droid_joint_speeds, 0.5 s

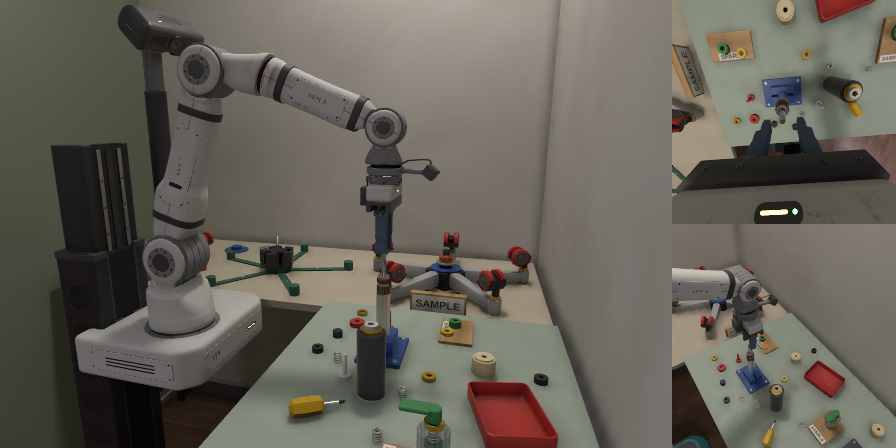R joints -3 11 103 0 67 3, 523 26 230, -1 -1 -100, 0 -100 1, 36. Torso joints 409. Camera 704 -822 465, -30 93 -22, 95 31 -1

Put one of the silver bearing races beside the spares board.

[-0.01, 0.09, 0.17, 0.00, -0.26, 0.01, 0.67, 0.000]
